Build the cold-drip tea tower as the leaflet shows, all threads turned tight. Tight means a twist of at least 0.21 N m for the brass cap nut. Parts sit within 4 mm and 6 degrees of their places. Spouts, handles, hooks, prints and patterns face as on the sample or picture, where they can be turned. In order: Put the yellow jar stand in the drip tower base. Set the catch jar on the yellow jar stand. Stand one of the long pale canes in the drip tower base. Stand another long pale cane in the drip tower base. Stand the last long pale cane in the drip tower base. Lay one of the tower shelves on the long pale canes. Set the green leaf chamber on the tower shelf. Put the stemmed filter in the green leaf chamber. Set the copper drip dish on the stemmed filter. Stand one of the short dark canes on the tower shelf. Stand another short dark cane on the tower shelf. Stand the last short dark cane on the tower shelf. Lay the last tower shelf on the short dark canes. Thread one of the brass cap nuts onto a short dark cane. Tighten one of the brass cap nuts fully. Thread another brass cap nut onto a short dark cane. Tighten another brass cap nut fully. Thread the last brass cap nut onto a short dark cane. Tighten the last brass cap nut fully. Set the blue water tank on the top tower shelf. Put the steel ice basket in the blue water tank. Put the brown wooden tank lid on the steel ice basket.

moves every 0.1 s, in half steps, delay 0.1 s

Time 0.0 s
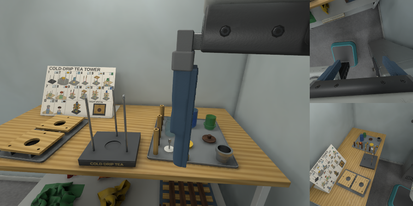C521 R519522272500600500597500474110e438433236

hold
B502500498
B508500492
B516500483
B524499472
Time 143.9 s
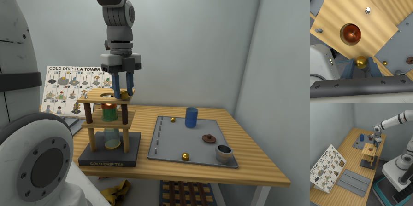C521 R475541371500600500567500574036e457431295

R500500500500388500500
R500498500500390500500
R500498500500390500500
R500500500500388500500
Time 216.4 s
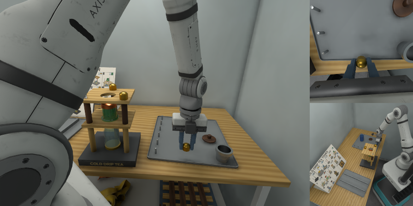C521 R529588368500600499600500495027e496451333

R483426500500456500500
R480428501500448500500
R476428501500442500500
R471430501500438500500
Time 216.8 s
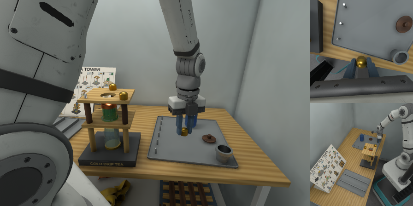C521 R525572368501600500595500530027e486443323

R467432502500438500500
R462434502499438502500
R459436501499438502500
R454440501500438500500
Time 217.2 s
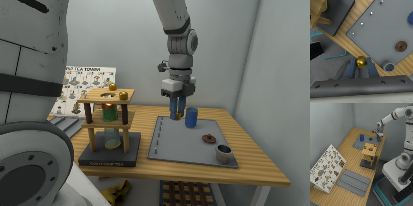C521 R518557368500600500571500570027e476437314

R450444501500438500500
R445446502500438500500
R443450503500438500500
R439454501499438502500
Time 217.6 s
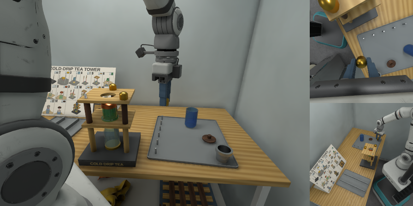C521 R505543369501600500526500596027e464432303

R436458502499438502500
R435462502500440500500
R432466503500440500500
R430468502499438502500
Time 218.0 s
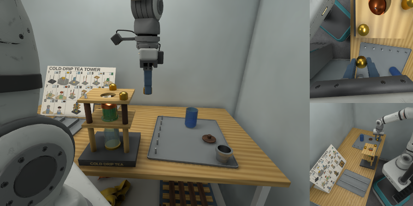C521 R492536370501600500486500599027e459431296

R430472502499438502500
R430476502500438500500
R428480503500438500500
R426482502499438502500
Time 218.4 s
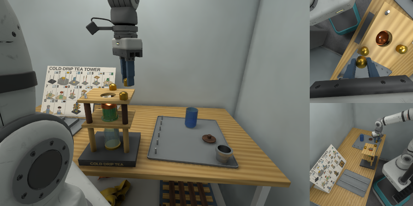C521 R477530370501600500442501582027e456431289

R426486502499438502500
R425488504501440503500
R425492504501442503500
R426496502500448500500
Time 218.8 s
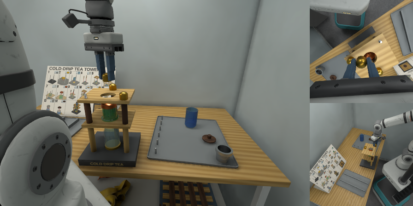C521 R461527371501600500412500547027e455431286

R430500502500456500500
R436504502499466502500
R454508503499478502500
R473510502500486500500
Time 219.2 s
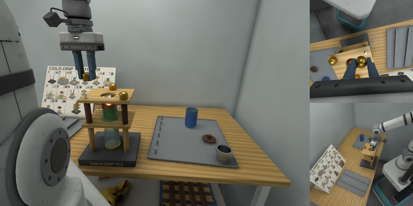C521 R446528372501600500402501518027e455431287

R489506500
hold
R500500500
hold
R500502500
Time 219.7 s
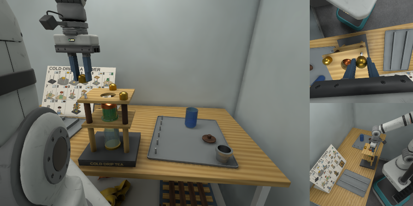C521 R444529372501600500401501514027e455431288

R500512500
R500526500
R499536502
R499538502
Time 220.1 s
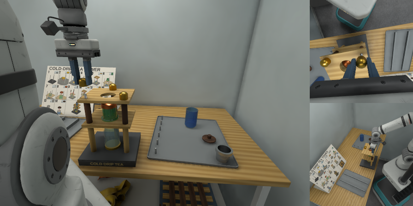C521 R444533372501600500401501514027e455431289

R500532500
R501526498
R500520500
R500516500
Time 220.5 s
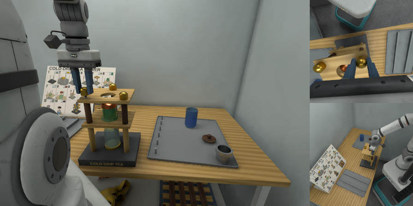C521 R444540372501600500401501514027e454431294

R500510500
hold
hold
R500504500502546501500
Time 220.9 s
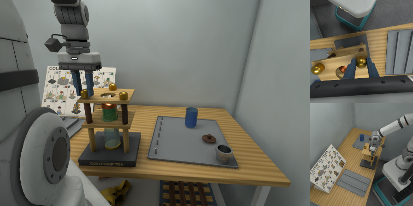C521 R444541372501600500401501514027e454431295

R500504500502592501500
R500504500499608502500
R500504500499610502500
R500504500500612500500
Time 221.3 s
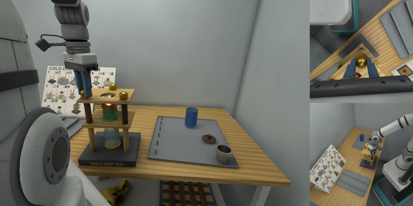C521 R444541372500600500428500570027e454431295

R500504500500612500500
R500504500502612501500
R500504500502612501500
R500504500499612502500
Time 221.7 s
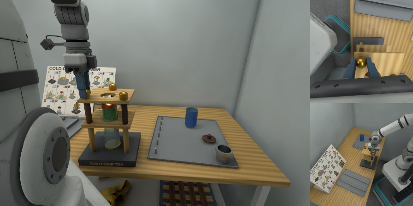C521 R444541372501600500503500600027e454431295

R500504500499612502500
R500502500500612500500
R500502500500612500500
R500502500502612501500
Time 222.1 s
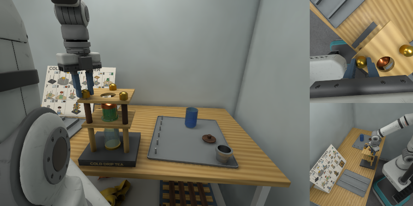C521 R444541372501600500575500566027e454431295

R500502500500612500500
R500502500500610500500
R500502500500610500500
R500502500502612501500
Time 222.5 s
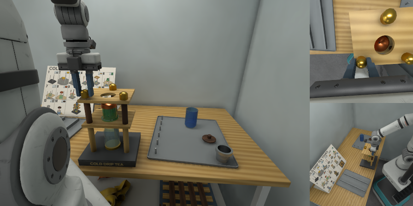C521 R444541372501600500599499490027e454431295

R500502500502612501500
R500502500499612502500
R500502500499612502500
R500502500502612501500
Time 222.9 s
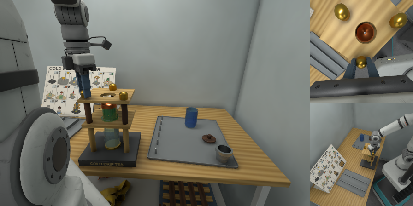C521 R444541372500600500559500420027e454431295

R500502500502610501500
R500502500500610500500
R500502500500612500500
R500502500502612501500
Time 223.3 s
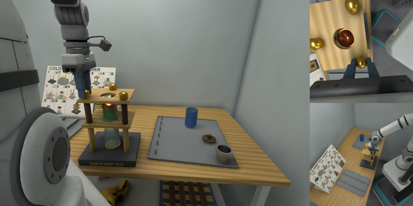C521 R444541372501600500471500404027e454431295

R500502500502612501500
R500502500502612501500
R500502500502604501500
R500502500500566500500
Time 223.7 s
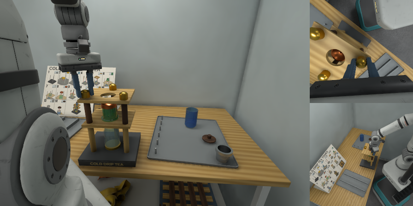C521 R444541372500600500411501454027e454431295

R500502500500524500500
hold
hold
R500502500500500500510
R500502500500500500509
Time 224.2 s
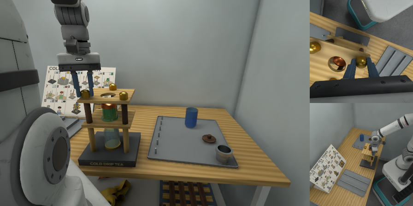C521 R444541372500600500407501464027e454431295

hold
hold
R500498500500476500500
R500498500500432500500
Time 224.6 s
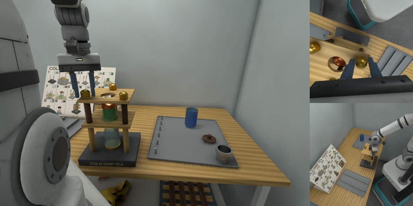C521 R444542372500600500407500464036e454431295

R500500500500400500500
R500500500500390500500
R500500500500388500500
R500500500500388500500
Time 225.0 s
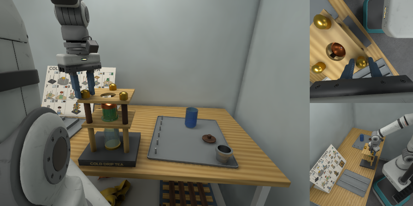C521 R444542372500600500447500415036e454431295

R500500500500390500500
R500498500500390500500
R500498500500388500500
R500500500501388498500
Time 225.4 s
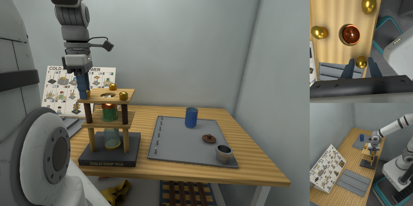C521 R443542372500600500527500404036e454431295

R500500500499390497500
R500500500498390499500
R500500500500388500500
R500500500500388500500
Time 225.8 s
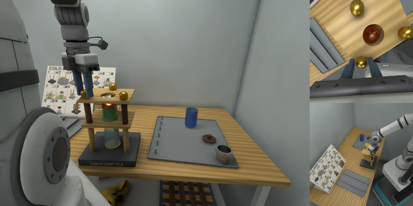C521 R443541372500600500589500455036e454431295

R500498500500388500500
R500500500500390500500
R500500500501390498500
R500500500501388498500
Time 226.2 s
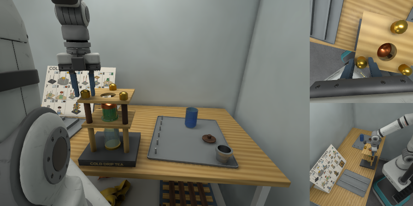C521 R443541372500600500593500536036e454431295

R500498500498388499500
R502500501498390499500
R500500500500390500500
R501500498500388500500
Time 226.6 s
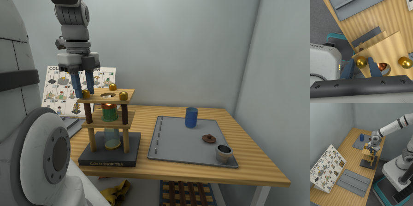C521 R444541372500600500536500593036e454431295

R501498498500388500500
R500500500500388500500
R499500502500390500500
R500500500500390500500
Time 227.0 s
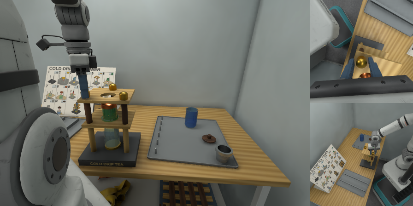C521 R444541372500600500455500589036e454431295

R500500500500388500500
R500500500500388500500
R500498500500414500500
R500498500500458500500
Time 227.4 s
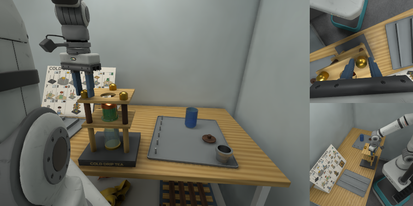C521 R444541372500600500404500527036e454431295

hold
hold
R500500500500500500464
hold
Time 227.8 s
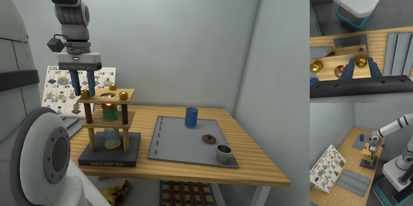C521 R444541372500600500400500508036e454431295

hold
hold
hold
hold
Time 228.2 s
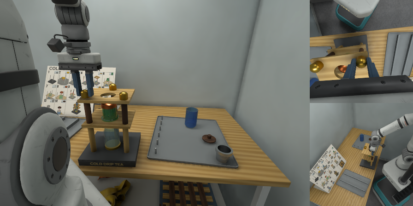C521 R444541372500600500400500508027e454431295

R500500500500508500500
R500500500500548500500
R500500500502588501500
R500500500502606501500
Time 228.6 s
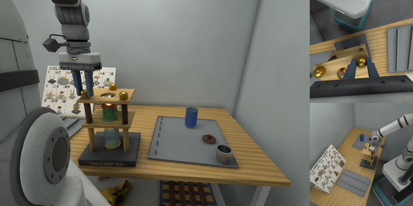C521 R444541372500600500405500532027e454431295

R500500500500610500500
R500500500500612500500
R500500500500612500500
R500500500500612500500
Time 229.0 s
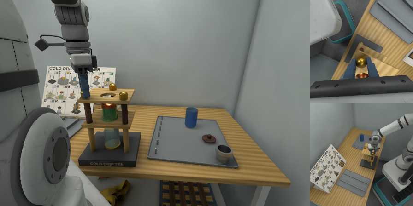C521 R444541372501600500459500591027e454431295

R500500500502612501500
R500500500502612501500
R500500500502610501500
R500500500502610501500
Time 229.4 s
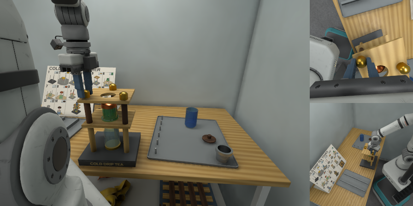C521 R444541372501600500540500592027e454431295

R500500500502612501500
R500500500500612500500
R500500500500612500500
R500500500500610500500
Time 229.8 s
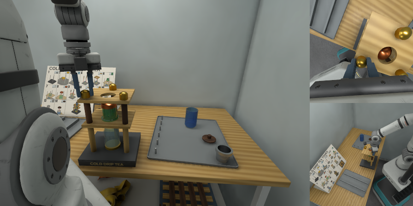C521 R444541372500600500598500522027e454431295

R500500500500610500500
R500500500502612501500
R500502500502612501500
R500502500500612500500
